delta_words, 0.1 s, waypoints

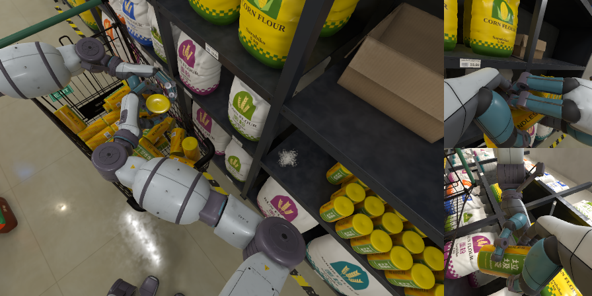R -195 599 463, 54 54 64, -28 -60 75, 54, tips 21 21 153, 30 97 154, 5 93 154. L -193 618 483, 45 65 -60, -89 26 -38, 60, tips 21 -14 153, 29 -95 155, 6 -92 156. Base. Camera 1675, 1 89 46, 100 -2 0

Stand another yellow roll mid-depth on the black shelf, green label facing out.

R up 1 tipaway 1 cw 1 close 15t502520496i500488498m500496499 L left 1 tipaway 0 open 21t501510500i501486500m500483499 B500500500
